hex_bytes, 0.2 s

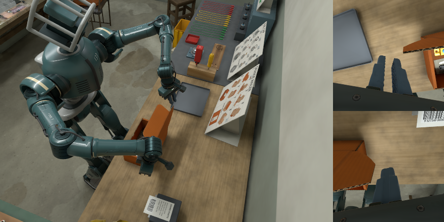R -46 918 445, -17 98 9, -15 6 -99, 0. L 78 902 826, 22 97 4, -74 19 -65, 13. Base. Camera 1100, 4 77 64, 100 -5 0

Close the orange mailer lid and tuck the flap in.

8517FA7E07F57BA7D5FED8817E185167B5B6627FEB800800800
